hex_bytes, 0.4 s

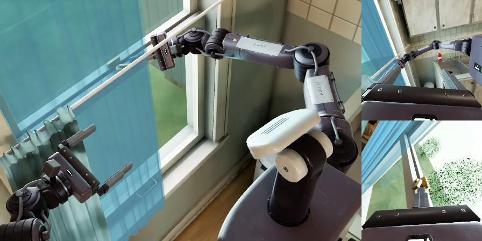R -181 938 1034, -96 22 -14, -26 -83 50, 0. L -187 777 570, 67 7 74, 70 28 -66, 110. Camera 2201, -3 77 64, 100 4 0

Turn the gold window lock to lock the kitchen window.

97D6F582F8B39377B7FFF7F97E88137FC7FB7F9000
